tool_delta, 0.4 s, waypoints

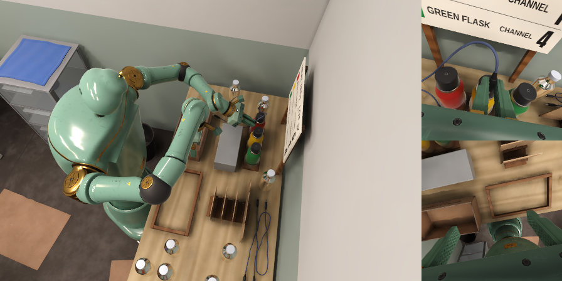R -35 982 563, 0 100 0, -18 0 -98, 110. L 221 1122 747, 85 50 -19, -21 -1 -98, 10. Base. Camera 1355, 2 87 50, 100 -2 0

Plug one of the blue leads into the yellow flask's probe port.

R500500500 L507502529499519500490 B500500500
